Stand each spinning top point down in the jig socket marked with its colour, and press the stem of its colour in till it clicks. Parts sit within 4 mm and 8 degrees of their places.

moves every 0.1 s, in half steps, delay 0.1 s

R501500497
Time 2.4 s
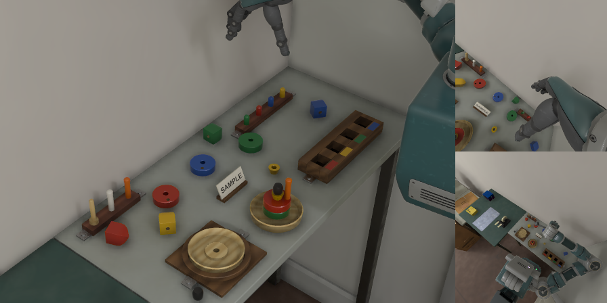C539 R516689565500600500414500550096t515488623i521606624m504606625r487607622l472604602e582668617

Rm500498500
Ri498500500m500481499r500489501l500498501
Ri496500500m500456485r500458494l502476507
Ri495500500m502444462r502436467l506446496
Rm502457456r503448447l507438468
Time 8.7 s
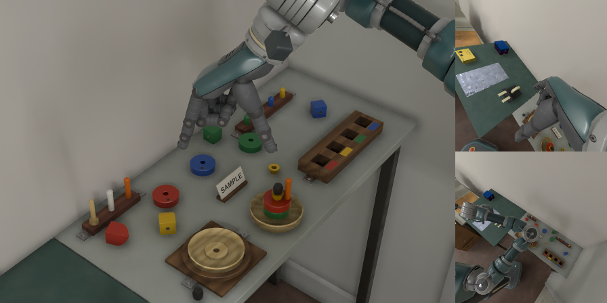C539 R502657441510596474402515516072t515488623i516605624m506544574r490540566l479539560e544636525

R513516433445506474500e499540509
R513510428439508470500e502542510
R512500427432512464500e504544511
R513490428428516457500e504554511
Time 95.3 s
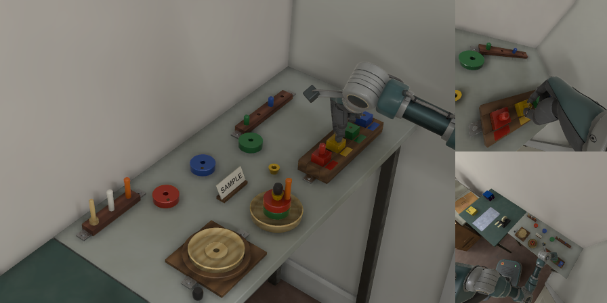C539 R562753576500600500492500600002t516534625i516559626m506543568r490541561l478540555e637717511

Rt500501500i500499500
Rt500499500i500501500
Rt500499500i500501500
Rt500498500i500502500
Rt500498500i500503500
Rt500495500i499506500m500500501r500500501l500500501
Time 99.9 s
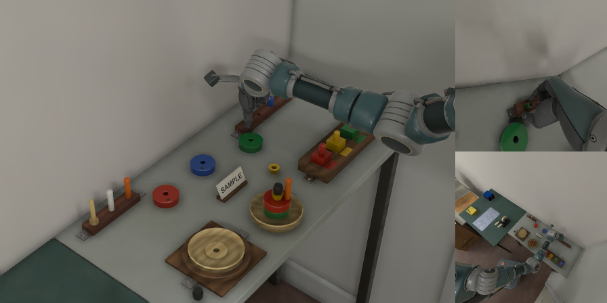C539 R513761600500600500492500600010t515529625i515565626m506543573r490541566l478539559e585710527

Rt500506500i501494500
Rt499506500i500494500m500500501
Rt500506500i500494500
Rt500502499i500497499
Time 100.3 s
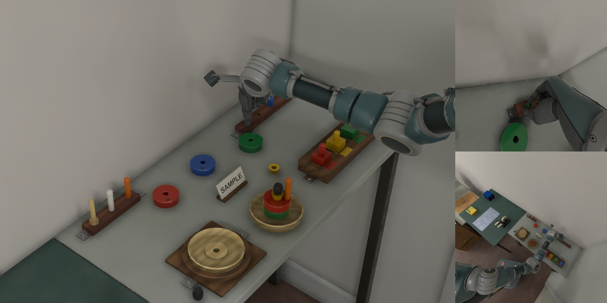C539 R513761600500600500492500600002t515534625i516560626m506543574r490541566l478539559e585710527

Rt501505498i501494498m500500498r500500498l501500499
Rm500500497r500500497l501500498
R503490497t501508498i501493498l501500497
R503480497m500500497r500500497
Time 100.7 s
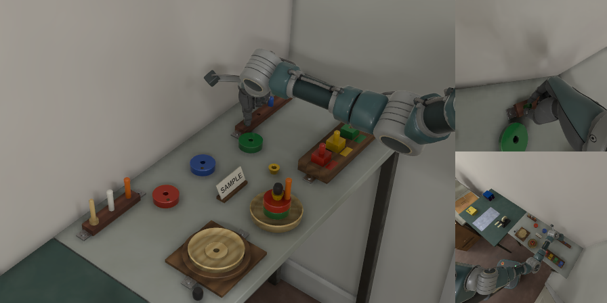C539 R513761600500600500492500600002t515535625i516559626m507543572r490540564l479539557e585710527

R504464499
R506454498t500507498m500500497r500501498l500501499
R521442494
R543438490
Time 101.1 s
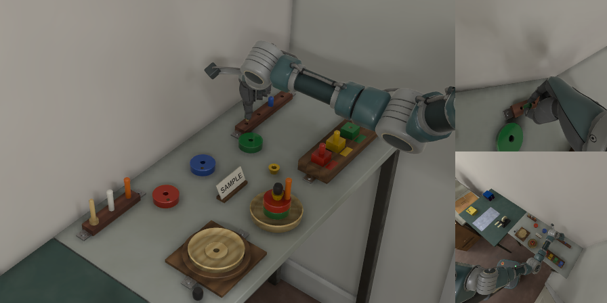C539 R514754600500600500492500600001t515535625i516559626m507543569r490541562l479540556e588709529

R572446485
R593462481e593502509
R605478479e605502500
R609488477e605504489
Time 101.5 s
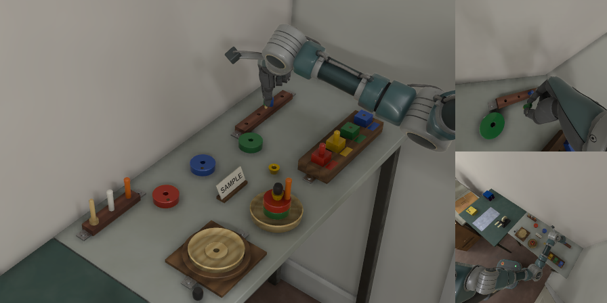C539 R532744597499600500492499600001t515535625i516559626m507543569r490541561l479540555e607709530

R611496477e602508480
R611500477e598508471
R607502478
R602502480
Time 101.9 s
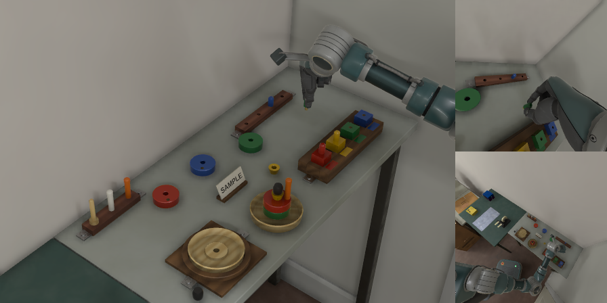C539 R555744593499600500492500600001t515535625i516559626m507543569r490541561l479540555e627711524

R580504484
R556506489
R529506493
R513504495
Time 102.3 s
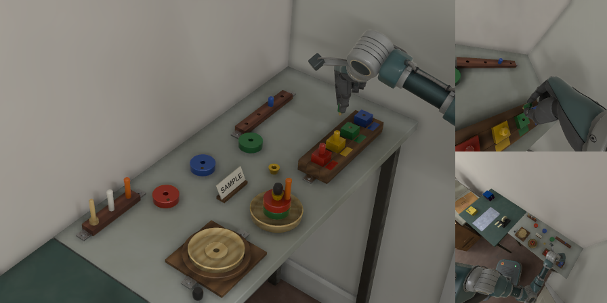C539 R568745591499600500492500600001t515535625i516559626m507543569r490541561l479540555e637712518

hold
hold
hold
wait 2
R499500498
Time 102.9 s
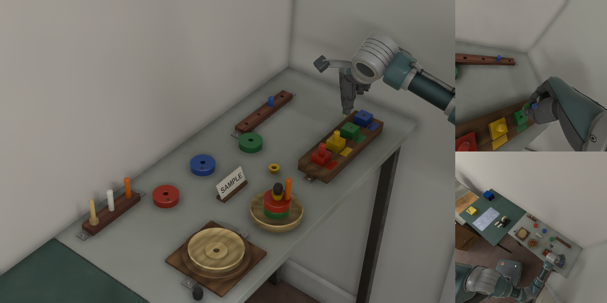C539 R568746591500600500492500600001t515535625i516559626m507543569r490541561l479540555e637712518

hold
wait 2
R509504486504500500500
R519508476509500501500
R521512477509500501500
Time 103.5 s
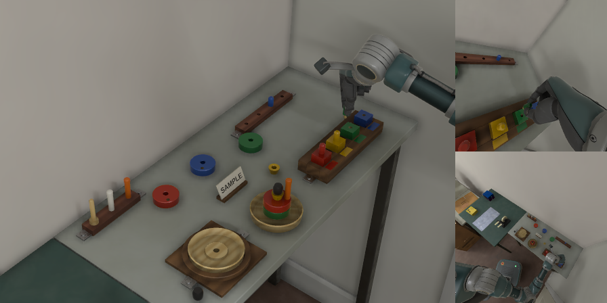C539 R569747589500600503492497600001t515535625i516559626m507543569r490541561l479540555e639714515

R513512484506500500500
R505516492
R501516497e504498499
R500514500
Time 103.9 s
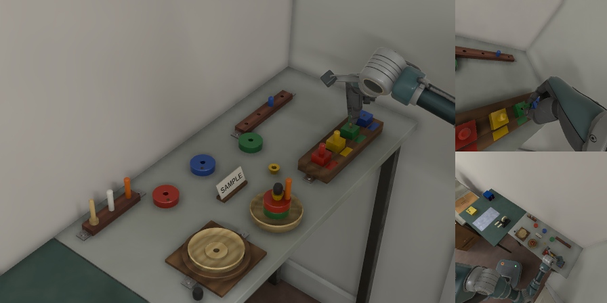C539 R571750587500600506492494600001t515535625i516559626m507543569r490541561l479540555e641715512

R501510497
R501510497
R501510497
R499510498
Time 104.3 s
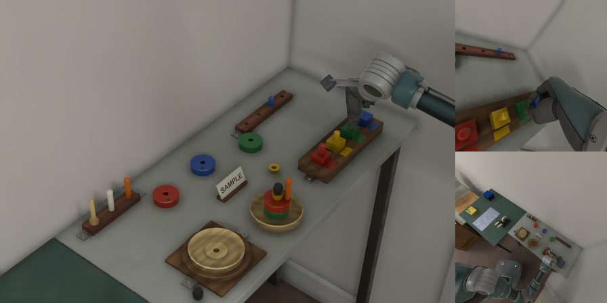C539 R571752587500600506492494600001t515535625i516559626m507543569r490541561l479540555e642715511

R499510498
hold
hold
hold
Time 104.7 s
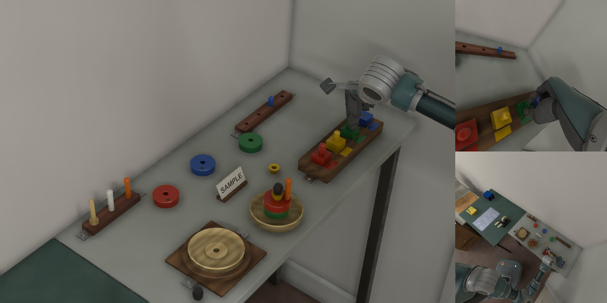C539 R571753587500600506493494600001t515535625i516559626m507543569r490541561l479540555e641715511

hold
hold
hold
hold
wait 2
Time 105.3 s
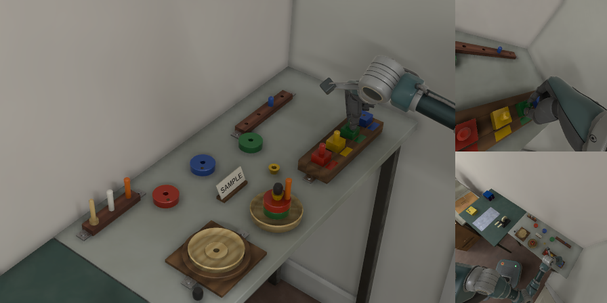C539 R571753587500600506493494600001t515535625i516559626m507543569r490541561l479540555e641715511

Rt502507498r500500499l500500499
Rt501504499i500496499
Rt500501500i500499500r500500501l500500501
Rt500499500i500501500r500500501l500500501
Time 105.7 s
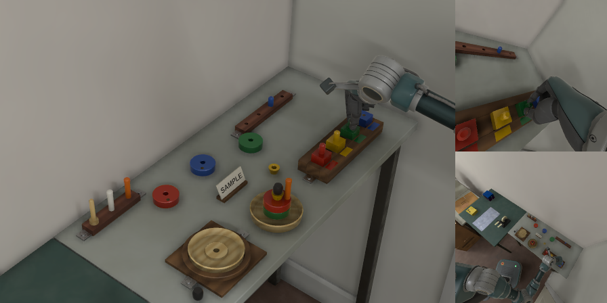C539 R571753587500600506493494600002t515535625i515560626m507543569r490541561l478540555e641715511

Rt500498500i500501500
Rt500498500i500502500
Rt500497500i500503500
Rt500493500i499507500m500500502r500500501l501500501
Ri499506499r500500502l500500502
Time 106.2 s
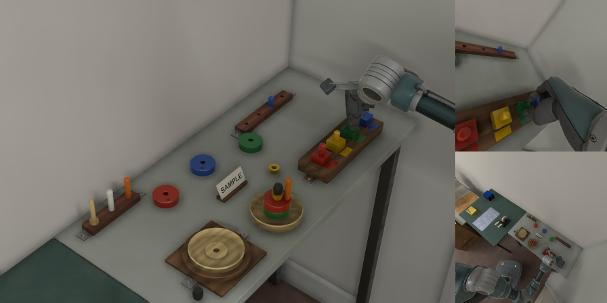C539 R571754587500600505493495600006t515532625i516562626m507543569r490541562l478540556e641715511

Rm500501503r500499503
Rm500500502r500500502
Rm500500502r500500502l500500501
Rm499500502r500500502
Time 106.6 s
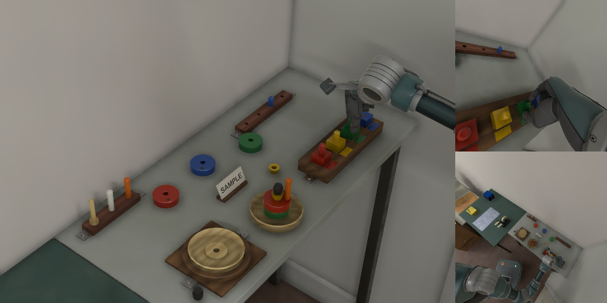C539 R571753587500600506493494600014t515526625i515568625m507543572r490541565l478540558e641715511

R499490498m499500502
R499470498l501499501
R494458502m500500501
R480464514498500501500
R460476528496500500500
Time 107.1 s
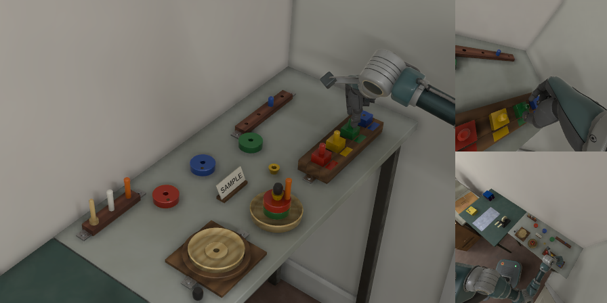C539 R570747588499600505493495600015t515526625i515568625m506543574r490540566l479539559e640714514

R436486546493500498500e438482562
R421494556493500498500e423478568
R415496563496500500500e411476564
R413500564498500501500e405476554
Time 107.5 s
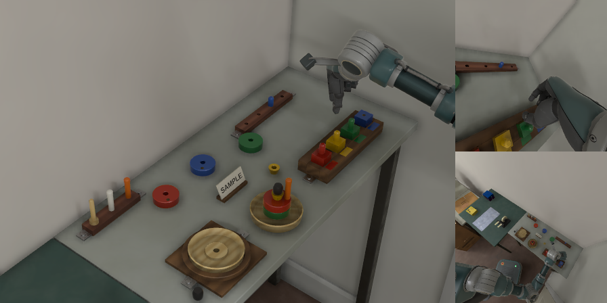C539 R557746598500600501492499600015t515526625i515568625m506543574r490540566l479539559e625710527

R413504564
R415514563
R419526561
R428534553
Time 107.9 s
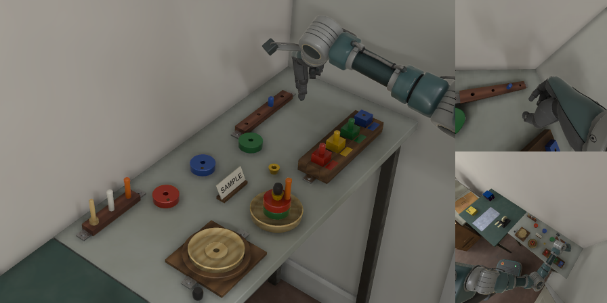C539 R539748611500600500492500600015t515526625i515568625m506543574r490540566l479539559e604705534

R442538539
R460538524
R482536509
R496534500
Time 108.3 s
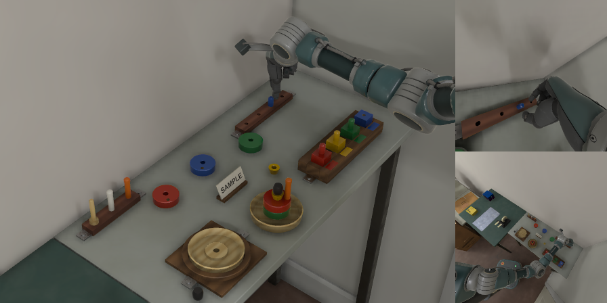C539 R528755619500600500492500600015t515526625i515568625m506543574r490540566l479539559e589702535

R503530497
R502522495
R500512496
R500504496
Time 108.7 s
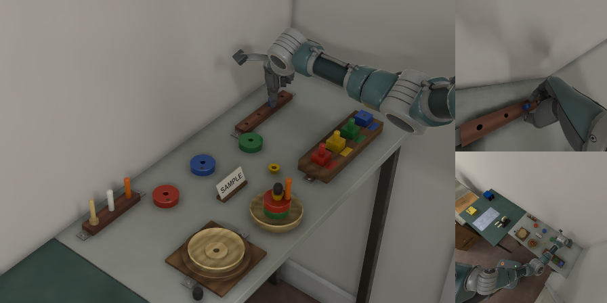C539 R528761620500600500492500600015t515526625i515568625m506543574r490540566l479539559e588703534

hold
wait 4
R503496497
hold
R505496496
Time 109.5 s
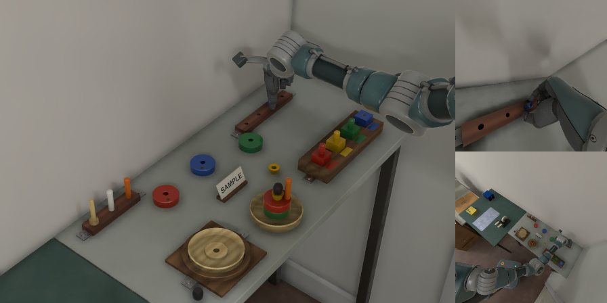C539 R528762619500600500492500600015t515526625i515568625m506543574r490540566l479539559e588703534

hold
hold
Rt500503499i500499500
Rt500507499i500496500
hold
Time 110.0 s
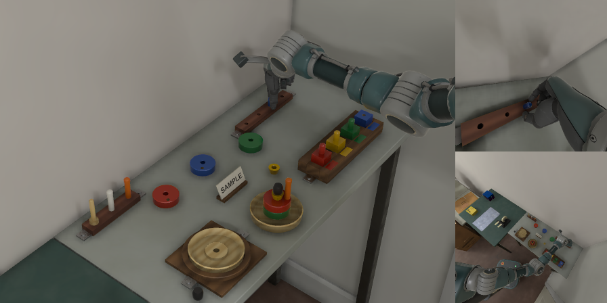C539 R528762619500600500492500600010t515530624i515566625m506543574r490540566l479539559e588703534

Rt500504500i500495500
Rt500503500i500495500
Rt500503500
Rt500503500i500495500
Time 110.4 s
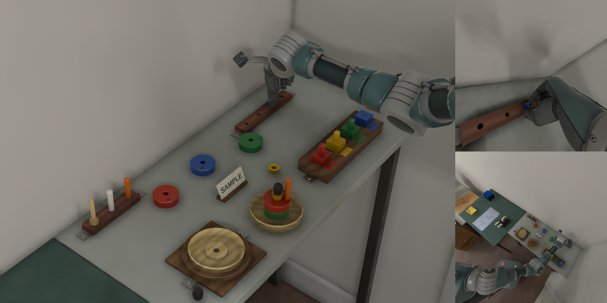C539 R528761619500600500492500600004t515534624i515561625m506543574r490540566l479539559e588703534

Rt500503500i500495500
Rt501500500i500498500
Rt501503499i501496499m500500499r500500498l500500499
Rm500500497r500500497l500500498
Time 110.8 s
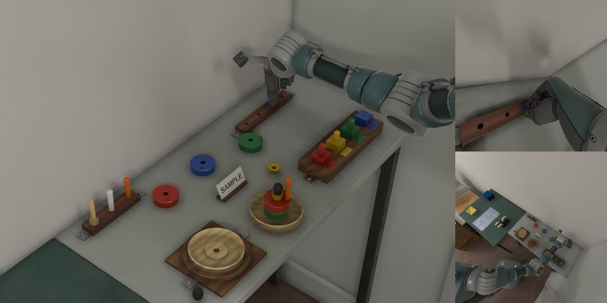C539 R528761619500600500492500600003t515534624i516559626m506544574r490540566l479539559e588703534

R501492497t500507498i501495498l500500497
R501482497t500506499m500500497r500500497
R503466497m500500497l500501498
R505456496r500501498
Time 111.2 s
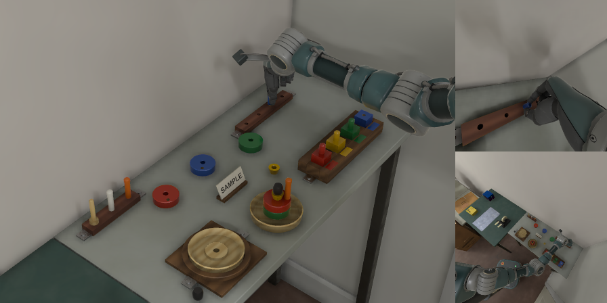C539 R528758619500600500492500600002t515535624i516559625m506544570r490540562l478540556e589703534

R519444493
R535436486
R560444477
R578458470
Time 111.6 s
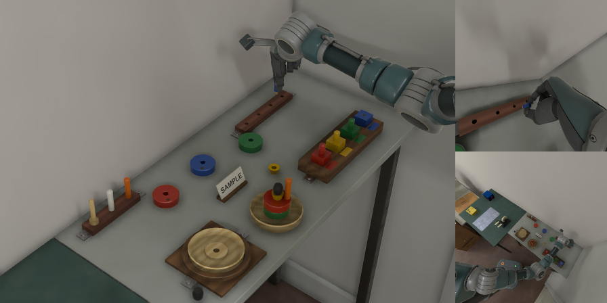C539 R534747617500600501492499600002t515535625i516559625m506544569r490541561l478540555e600703536

R593476464
R597486463
R599496462
R599500462e590512467
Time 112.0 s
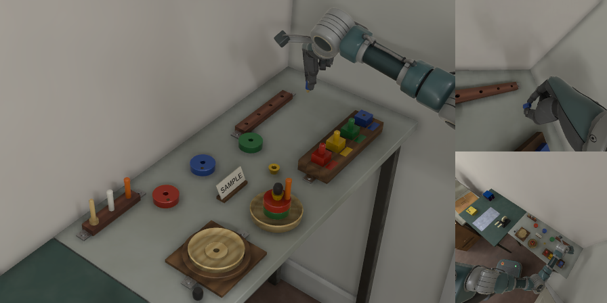C539 R554744610500600501492499600002t515535625i516559625m506544569r490541561l478540555e620706531

R599502462e584510461
R594500466e574510459
R575504471e557508463
R554506479
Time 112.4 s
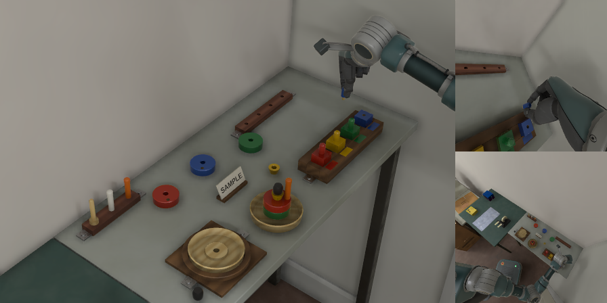C539 R574745603499600501492499600002t515535625i516559625m506544569r490541561l478540555e637708523

R532506488
R515504494
hold
hold
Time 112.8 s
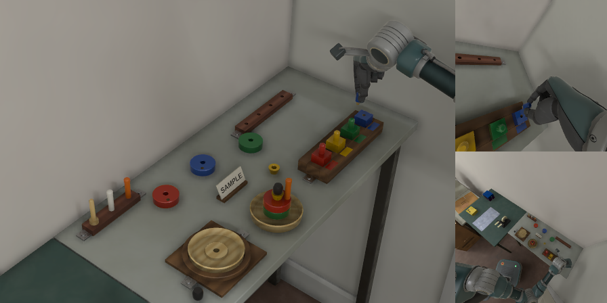C539 R577746602500600500492500600002t515535625i516559625m506544569r490541561l478540555e640709520

hold
Rt502505498i500496499m500500499r500500499
hold
R499500498
hold
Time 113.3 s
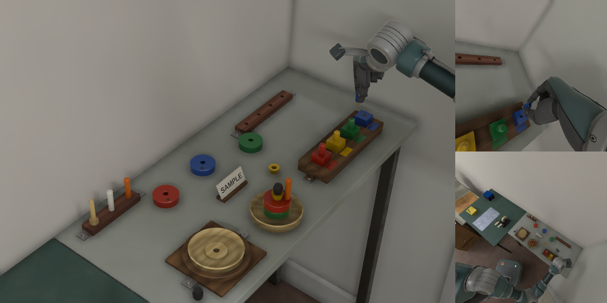C539 R577745602500600500492500600002t516535624i516560626m506544568r490541561l478540555e640709520

hold
hold
R511504489
R521508481
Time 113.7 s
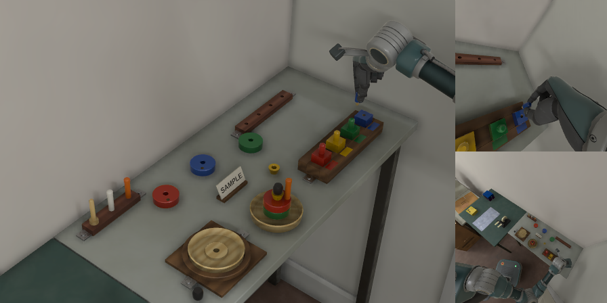C539 R578746602500600500492500600001t516536624i516560626m506544568r490541561l478540555e640709520

R521512481
R514512486
R506514493
R503514497
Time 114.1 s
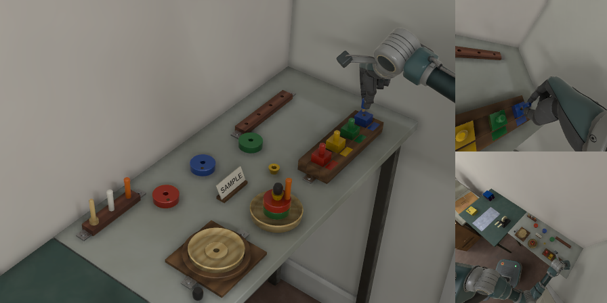C539 R581749599500600500492500600001t516535624i516560626m506544568r490541561l478540555e643710516

R499514498
R499512498t500505499i501495499
R499510498
R501510497
